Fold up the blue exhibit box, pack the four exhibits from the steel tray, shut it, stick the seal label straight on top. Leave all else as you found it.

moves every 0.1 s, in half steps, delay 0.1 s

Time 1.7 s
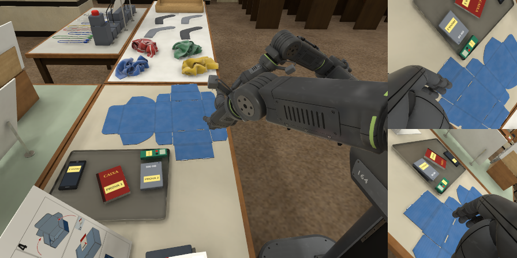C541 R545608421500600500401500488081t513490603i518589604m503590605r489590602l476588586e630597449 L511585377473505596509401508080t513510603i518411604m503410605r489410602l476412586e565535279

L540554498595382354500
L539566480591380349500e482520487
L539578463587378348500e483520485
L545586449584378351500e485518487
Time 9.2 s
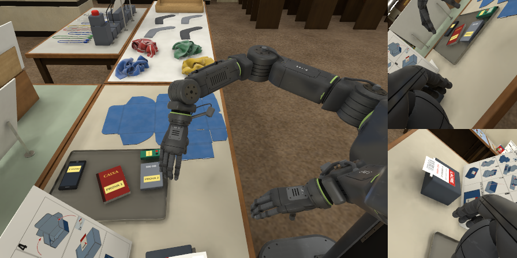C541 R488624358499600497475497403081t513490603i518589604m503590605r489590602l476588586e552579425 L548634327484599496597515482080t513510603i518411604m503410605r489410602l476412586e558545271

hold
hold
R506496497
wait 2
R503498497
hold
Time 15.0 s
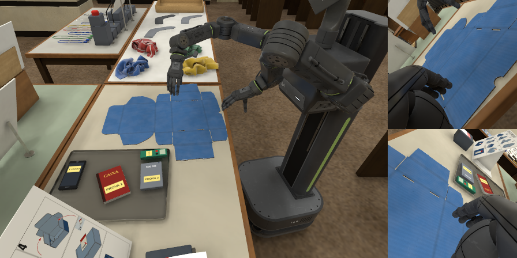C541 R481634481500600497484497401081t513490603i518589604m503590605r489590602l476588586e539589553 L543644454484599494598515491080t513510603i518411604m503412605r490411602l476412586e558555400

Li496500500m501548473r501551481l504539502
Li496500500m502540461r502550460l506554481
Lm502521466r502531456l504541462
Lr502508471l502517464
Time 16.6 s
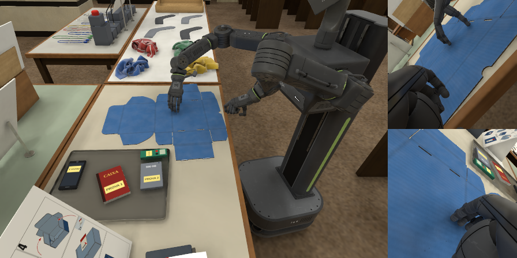C541 R480658480499600497484497401072t513498605i518582605m503583605r490584602l476584588e537599551 L543655455484599494598515491027t513488591i513434591m505463562r492466556l482467550e551567401

L501510499t500497500i500503500
R503502500t500497500 L501502499500498500500t500499500i500501500
hold
Rt500496499 Li500499500
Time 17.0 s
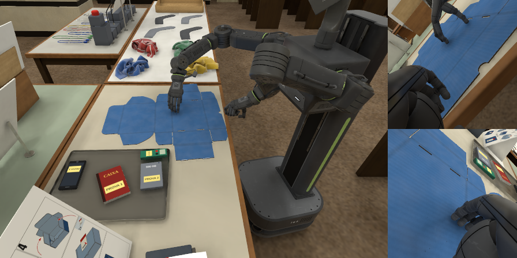C541 R481659480499600498484498401074t512497605i518583605m503583605r490584602l476584588e537599551 L543656454484599494598515492025t513487591i513435591m505463562r492466556l482467550e551569401

hold
R503504500
R503508500t500497499
hold
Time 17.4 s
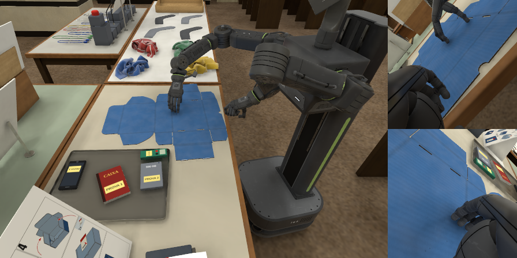C541 R481659480499600498484498401075t512495604i518583605m503583605r490584602l476584588e537599551 L543656454484599494598515492025t513487591i513435591m505463562r492466556l482467550e551569401

R503510500
hold
R504512502t501498500m500501500
R513512499499502499500
R527512496499504499500
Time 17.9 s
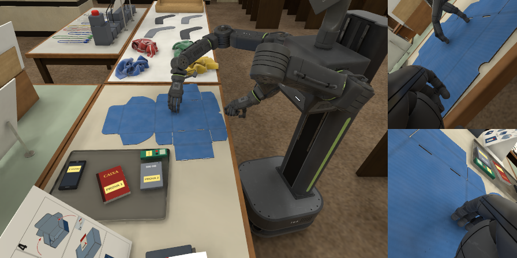C541 R481659480499600498484498401076t511495604i518583605m503582605r490584602l476584588e537599551 L543656454484599494598515492025t513487591i513435591m505463562r492466556l482467550e551569401

R540512492499506499500t502499500
R548510490499508499500t505500501m501501501
R553510488499510499500t507502501
R551510487501510499500t507504502m502499502
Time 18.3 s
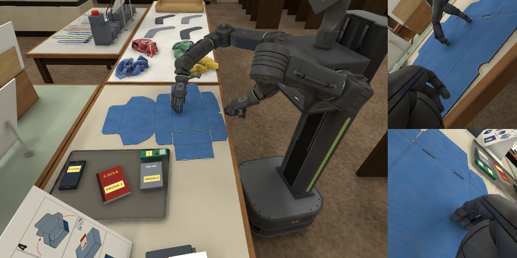C541 R486659479499600497479497402081t509491603i518583605m502586604r490584602l476584588e540598555 L543656455484599494598515492025t513487591i513435591m505463562r492466556l482467550e551569401

R551510487501508499500t507505502m503498502 L501500499
R551512487500508497500t508506502m503497501
R543512490t504506502i500498501m503498501
Rt503510502i500495501m502496500
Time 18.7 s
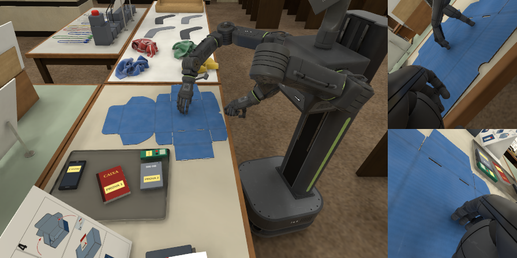C541 R493659477498600497475497403081t509492604i518583605m503586605r490584602l476584588e542597558 L543656455484599494598515492025t513487591i513435591m505463562r492466556l482467550e551569401

Rt503516503i500493501m501495500
Rt504520503i500492501m501494501
hold
Rt506516503i500496501
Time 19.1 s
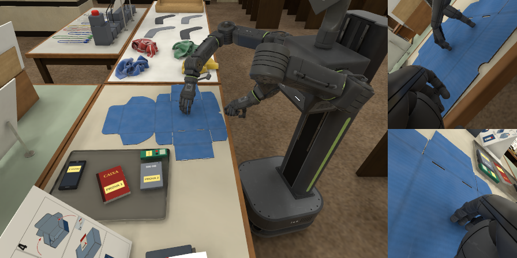C541 R495659477499600498474497403074t507495604i517578606m503584605r490584602l476584588e542597558 L543656455484599494598515492025t513487591i513435591m505463562r492466556l482467550e551569401

R504514499t506511502i500499500m500497500
R504520499t506509502
R504524499t506508502m500498500
R504526499t506507502i500501500
Rt506506501i500502500
Rt506505501i500503500
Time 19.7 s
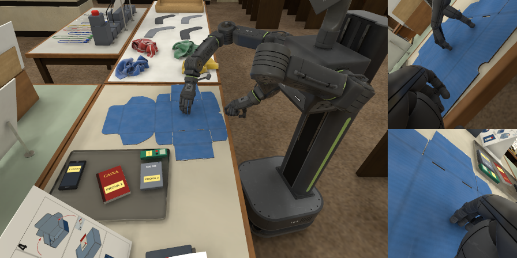C541 R495659477499600497475497403074t507494604i517578606m503583605r490584602l476584588e542597558 L543656455484599494598516492025t513487591i513435591m505463562r492466556l482467550e551569401

Rt506504501m501500500
R504528499i500504499
hold
R504528499501502499500t506503501
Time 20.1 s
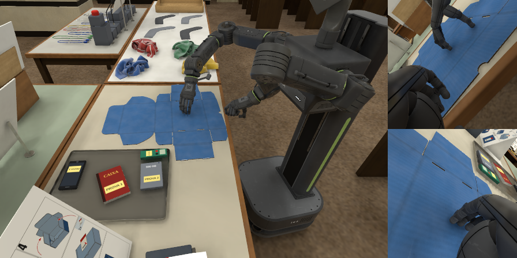C541 R495659477499600497475497403074t507493603i517577606m503583605r490584602l476584588e542597558 L543656455484599494598515492025t513487591i513435591m505463562r492466556l482467550e551569401

Ri501505500
R504528502
hold
hold
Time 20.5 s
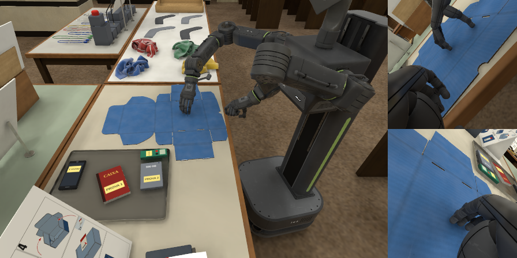C541 R495659477498600497474497403074t506494603i517578606m504583605r490584602l476584588e542597558 L544656455484599494598516492025t513487591i513435591m505463562r492466556l482467550e551569401

R503498500 L469472491e517462481
R498472504503502497500 L437448483502500496500e531440454
R481452518504516496500 L399448469502500490500e534446426
R461440534506532494500 L379466458503502486500e521496397
R439452552507548493500t501499500i500501499 L367488447502502484500e504554383
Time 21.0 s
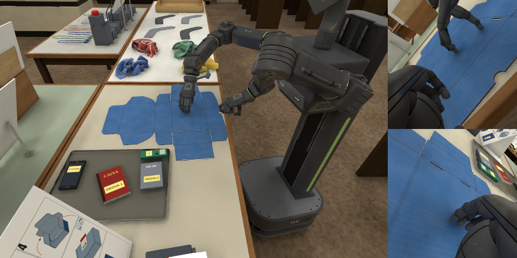C541 R493655478500600499470499404074t512496604i518582606m504583605r490584602l476584588e543594559 L533650452488599494599512492025t513487591i513434591m505463562r492466556l482467550e555562392

R425472563510556490500t500499500 L363500443503502483500e500570395
R439488550509544492500 L395506454
R465494530i500501500
R488496511503510500500
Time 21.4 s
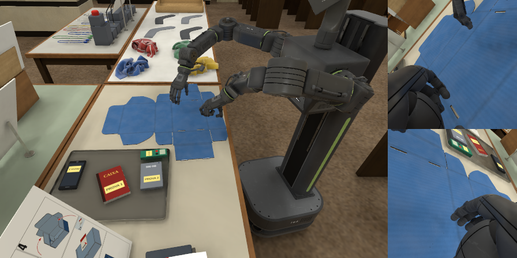C541 R483651487506600503446505416075t512495604i518583605m504583605r490584602l476584588e543591559 L513650444497600496600503491025t513487591i513434591m505463562r492466556l482467550e555570379

R500496503501504501500
L501500499500500500500
hold
hold
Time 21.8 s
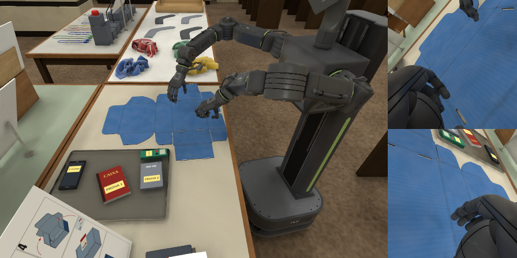C541 R482650488506600503444506417076t512495604i518583605m504583605r490584602l476584588e543591558 L512650443496600496600503491025t513487591i513434591m505463562r492466556l482467550e555571378

hold
R488496508501510499500 L459502481500500494500
R474496519503520497500 L415504463500500489500
R463496527504528496500 L375506448502500484500e493522498
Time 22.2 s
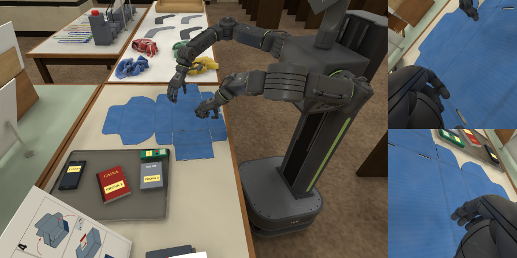C541 R481650489506600503442506419076t512495604i518583605m504583605r490584602l476584588e542591558 L509650442498600496600501491025t513487591i513434591m505463562r492466556l482467550e555572378

R455498534506534497500 L361506442502500482500
R442494547509544495500 L356504441503502483500
R428492561510554493500 L356504441503502483500e473578523
R416490569512562489500 L354504440503502483500e464598546
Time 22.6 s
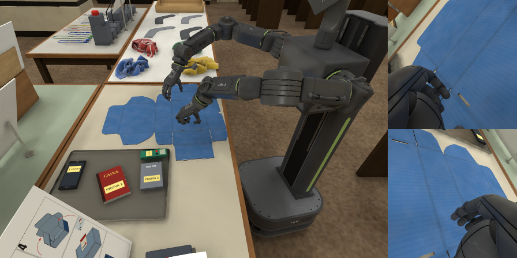C541 R473650495510599505427511432076t512495604i518583605m504583605r490584602l476584588e541590556 L487651434509599496599490490025t513487591i513434591m505463562r492466556l482467550e552579380

R413494572512566489500 L359510439503500483500e461602578
R425506563512558492500 L385524449503500486500
R442524550509546495500 L417540463502500490500
R465538530506528497500 L457550478
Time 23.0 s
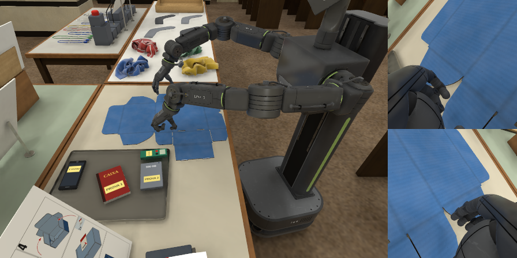C541 R458651507519598506409520464076t512495604i518583605m504583605r490584602l476584588e536589549 L464654424521598498597479490025t513487591i513434591m505463562r492466556l482467550e547594393

R484546515e486516477 L485552490
R498536504503506500500 L509538495
L524520499e505510468
R514506500 L530506499500502503500
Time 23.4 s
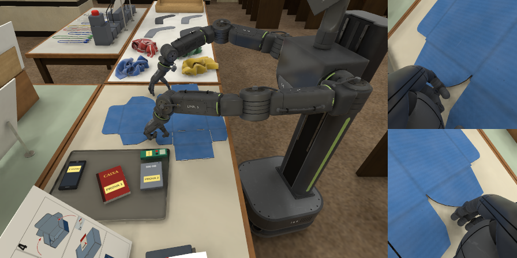C541 R456657509520598506407521470075t512495604i518583605m504583605r490584602l476584588e535591547 L462661423521598498597479490025t513487591i513434591m505463562r492466556l482467550e546600395

R524500499 L530500499501504501500
R535498499500502500500 L527498499500508500500
R541498500500504500500 L527498499500508500500
R547500500500506500500 L528498498500510500500
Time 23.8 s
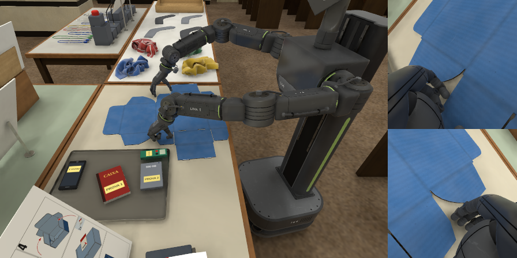C541 R460657509520598506406521471076t512495604i518584605m504583605r490584602l476584588e537590550 L467661423520598497597479486025t513487591i513434591m505463562r492466556l482467550e547598389

R551500498500508500500 L530498499500510500500
R554498498500508500500 L528498498
R557498498500508500500 L526498498501508499500
R554498498500508500500i500498500 L521498499
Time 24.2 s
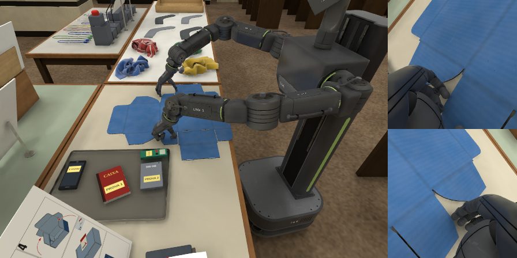C541 R467657509519598505405520475076t512495604i518584605m504583605r490584602l476584588e541589556 L471661423520598496596480482025t513487591i513434591m505463562r492466556l482467550e549597383

R548498498500508497500 L516498499501504499500
R540500498500506497500i500498501 L510498499500502500500
R527500499 L504496499
R516500499500502500500 L499476499
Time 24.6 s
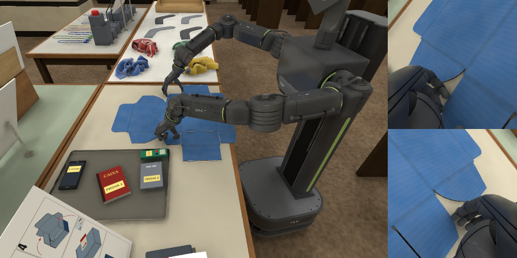C541 R475657509520598504404520479076t512495604i518584605m504583605r490584602l476584588e544589560 L473661423520598496596479480025t513487591i513434591m505463562r492466556l482467550e549596382

R510496499 L493456498
R500476500 L493456498
R494456500i500497500e496480493
R493456498
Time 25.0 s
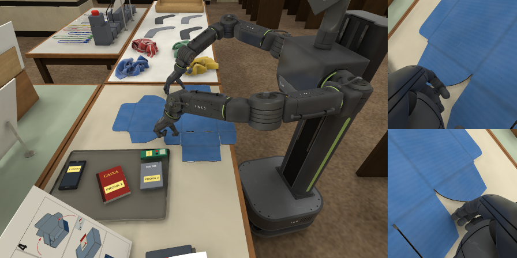C541 R475655509520598504404520479075t512495604i518583606m504583605r490584602l476584588e545588560 L471656423520598496596479480025t513487591i513434591m505463562r492466556l482467550e549594382

Ri500501499
Ri500502500
L503498500
R501496499
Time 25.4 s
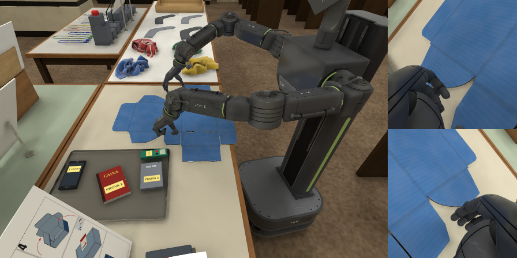C541 R475651509520598504404520479076t512495604i518584605m504583605r490584602l476584588e545586560 L471655423520598496596479480025t513487591i513434591m505463562r492466556l482467550e549594382

hold
hold
R513498479497480503500 L546488517498498510500
R528498460494460506500 L595480533500494520500e528444434
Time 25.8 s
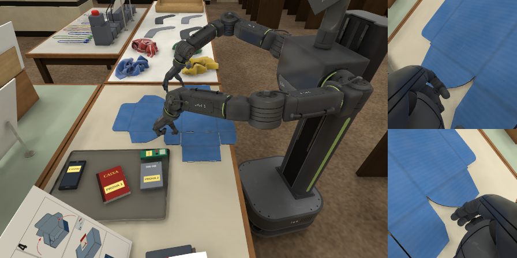C541 R475651509520598504405520478076t512495604i518583605m504583605r490584602l476584588e545586560 L472655423519598495596480480025t513487591i513434591m505463562r492466556l482467550e549593381

R540498443491442508500 L639472550499490528500e540422423
R545498437488434511500 L660470555501490530500
R545500435488432511500 L664470559501488530500
R543500434488432511500 L663472560501488530500
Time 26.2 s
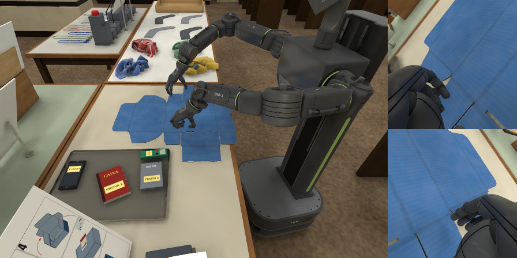C541 R481651499513599505417514446076t512495604i518583605m504583605r490584602l476584588e546588562 L494650432503600495599497486025t513487591i513434591m505463562r492466556l482467550e556582370

R544500433488432511500 L661476562501488527500e504476504
R544500433488432511500 L658482564501490527500e492456541
R545498435488430511500 L655498570501492521500e480434589
R545500435488432511500 L650516576498494516500e474420638
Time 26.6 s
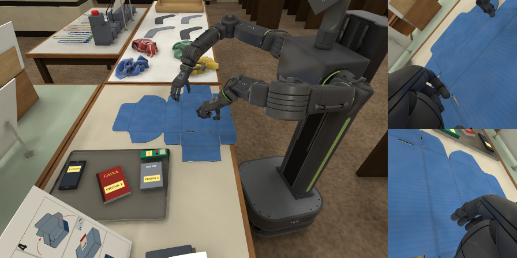C541 R487651489505600503443506418076t512495604i518583605m504583605r490584602l476584588e546590562 L519647443487599495599512492025t513487591i513434591m505463562r492466556l482467550e555575374

R541510439488436511500 L642536580e475434673
R537522446490444510500 L631550579e476468675
R526534461493460507500 L596542557e486492633
R516542476 L556526532500500500500e493502576
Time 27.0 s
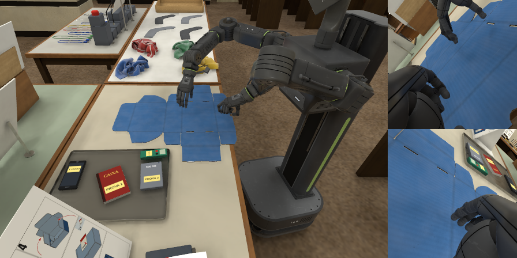C541 R493654480499600498472498404076t512495604i518583605m504583605r490584602l476584588e543594559 L539654456484598494599516493025t513487591i513434591m505463562r492466556l482467550e551568400

R507534490
hold
hold
hold
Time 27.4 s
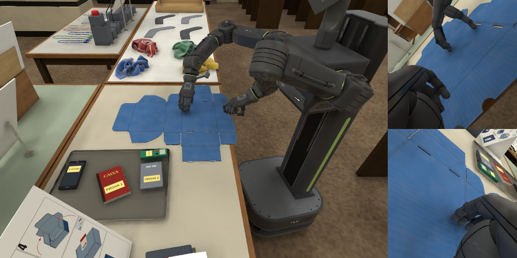C541 R494658479499600497476497403076t512495604i518583605m504583605r490584602l476584588e543596559 L542655457484598494598516493025t513487591i513434591m505463562r492466556l482467550e551568404

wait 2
R503500497
R503506497
R503512497
R501516499
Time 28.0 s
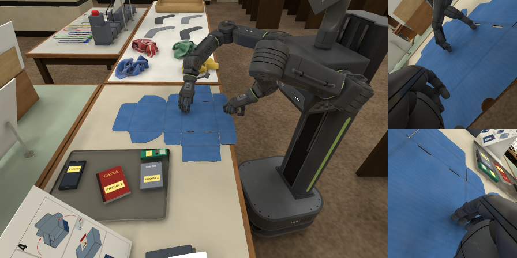C541 R494659479499600497475497403076t512495604i518583605m504583605r490584602l476584588e542596558 L542655457484598494599516493025t513487591i513434591m505463562r492466556l482467550e551568404

R501520499
R501524501t501502501
Rt501503501
R503526503t501504501m499501501
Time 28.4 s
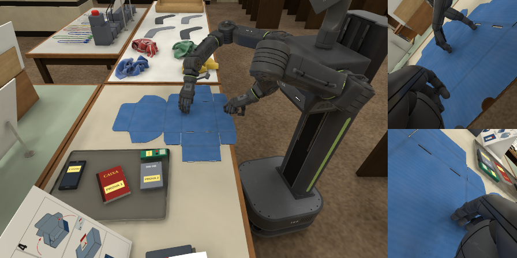C541 R494659478499600498475498403077t512493604i518583605m504582604r490584602l476584588e542596558 L542655457484598494598516493025t513487591i513434591m505463562r492466556l482467550e551568404

hold
R503528503t501505502m499502502
Rt501506502
hold
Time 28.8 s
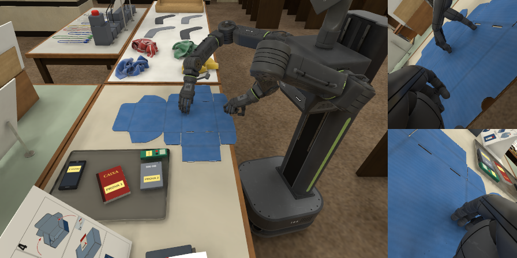C541 R494659478498600498475498403077t512493604i518583606m504582604r490584602l476584588e542596558 L543655457484598494598516493025t513487591i513434591m505463562r492466556l482467550e551568404

Rt501507501m499503502
hold
Rt502507501 L499502499
Rt502508501 L496514501500508506500
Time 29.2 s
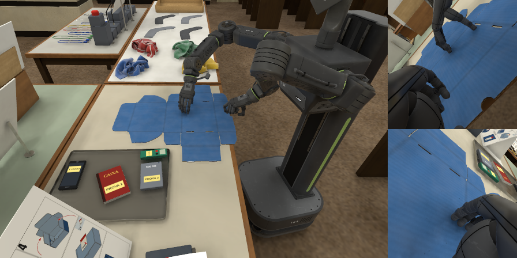C541 R494659478498600498475497403077t512493604i518583605m504582605r490584602l476584588e542596558 L543655457483598494598516493025t513487591i513434591m505463562r492466556l482467550e551568404

Rm498503502 L496532504503516514500e495512527
Rt502509501m498504502 L494546506502524520500e495516544
L494550506505526523500e500512564
Rt502510502 L489538505505522523500e507498571
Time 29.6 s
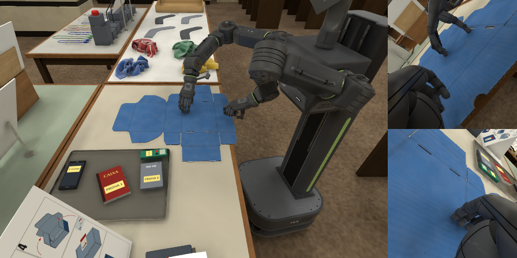C541 R494659478498600498476497403077t512494604i518583605m504583605r490584602l476584588e542596558 L542661458474597497595525483025t513487591i513434591m505463562r492466556l482467550e550570410

R501530501 L483524502505516523500e518484582
L475510499504508518500e516486560
Rt503510502 L470502498503504514500e508492528
Rt503510502 L473494498501498504500e500496492
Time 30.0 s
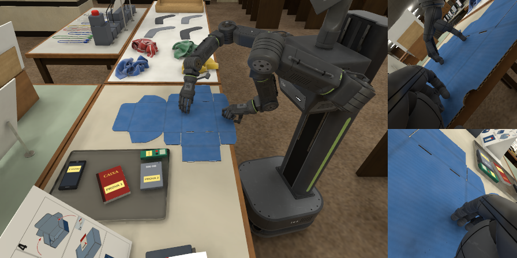C541 R494659479498600497476497403077t512494604i518583605m504583606r490584602l476584588e542596558 L538664459463593502590536477025t513487591i513434591m505463562r492466556l482467550e552569420

Rt503510502m498503501 L480488497499496496500e498492472
R500530500500500497500t503511502 L484480498497490486500e498486452
L483474497496486479500e499484438
L480470497496484473500e499486426
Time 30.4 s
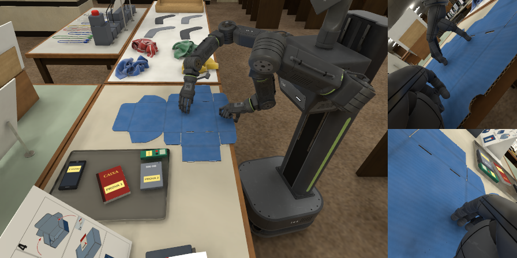C541 R494659479498600498476497403077t512494604i518583605m504583606r490584602l476584588e542596558 L536661458468595499593531481026t513488591i513434591m505463562r492466556l482467550e552567414

Rt503512502 L476468495496482473500e499492426
Rm498504500 L473464495498482477500t500499499e497500431
Rm498503500 L470462495499482482500e499504438
L466460496t500497498e503498451
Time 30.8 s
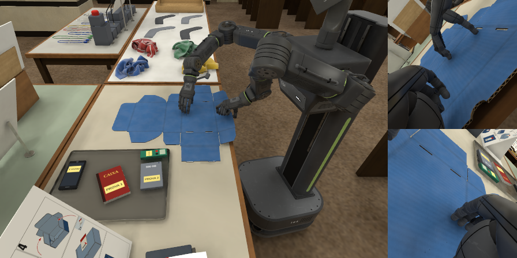C541 R494659478498600498476498403077t512494604i518583605m503584605r490584602l476584588e542596558 L532655457482598495598518491027t514489591i513434591m505463562r492466556l482467550e551567403

L462460498499492493500
Rt503513502m499502501 L455460499
L446464499
Rm500502501 L439470500t500497498e505496473
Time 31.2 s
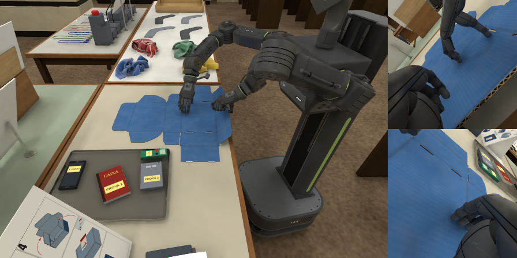C541 R494659478498600498476498403077t512494604i518583605m502584605r490584602l476584588e542596558 L527650457484598494598516493026t514488591i513434591m505463562r492466556l482467550e553565398

L432478498
Rt503514503m500501502 L432490498
L432498498
L438504499
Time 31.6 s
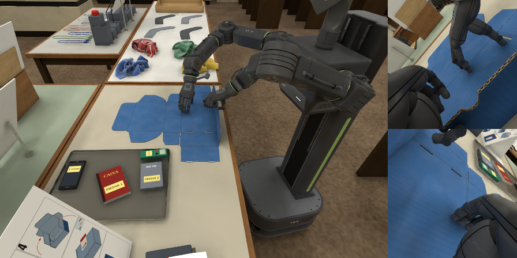C541 R494659478498600498476498403077t513495605i518583605m503584605r490584602l476584588e542596558 L517647457484599494599516493025t514486590i513434591m505463562r492466556l482467550e553566395

Rt503514502 L445508497e490524490
Rm500500501 L451512492e489534480
Rt503513501 L455516485e489540474
Rm501499501 L459522486e489544477
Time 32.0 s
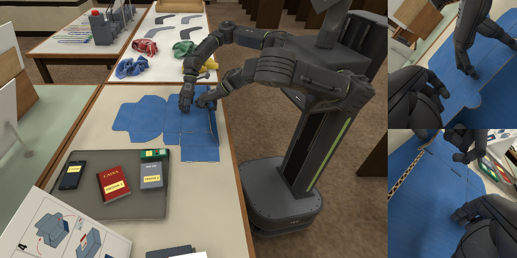C541 R493659479498600498476498403076t513495605i518583605m503585605r490584602l476584588e542596558 L509648456484599494599516493024t515486589i513434591m505463562r492466556l482467550e551571393

L462526489e489548477
Rt502513501 L469528494t500501500e489548486
Rm500498501 L475528497e492536494
R503530500 L477528497
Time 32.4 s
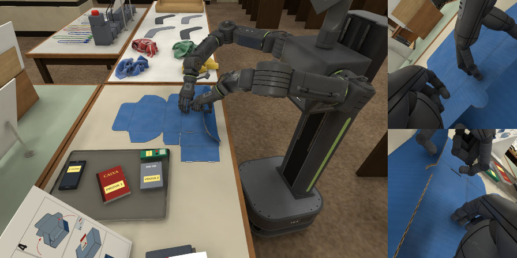C541 R494659479498600498475498403077t512495604i518583605m503585605r490584602l476584588e542596558 L505651455484599494599516493026t515487590i513434591m505463562r492466556l482467550e550577390

Rt503513502 L480530497t501500500
Rm502497501 L487520498t501499500
R500532500 L499502499
Rm503496501 L514488500501500501500
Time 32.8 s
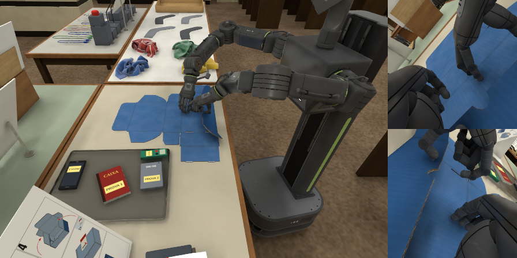C541 R494659478498600498475498403077t512495604i518583605m502585605r490584602l476584588e542596558 L504652455484599494599515493026t515487590i513434591m505463562r492466556l482467550e549578390

L534474501t502499500
L551468501e513456499
Rm501497502 L564470500e514452503
R506530503t502515503 L565478502
